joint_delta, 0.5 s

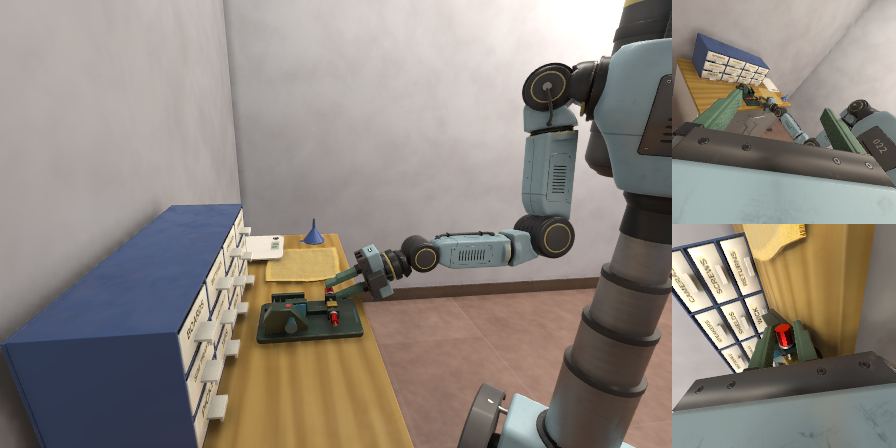R joints 5 -13 45 95 -8 -21 85, 428 -523 847, 68 -63 -37, -26 26 -93, 27. L joints 54 36 -30 87 -51 72 -34, 494 112 1247, -5 -100 -7, -92 1 39, 110. Torso joints 369. Camera 929 -132 1226, -75 -58 -33, -61 79 1

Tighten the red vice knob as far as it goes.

R615553526529459072485501
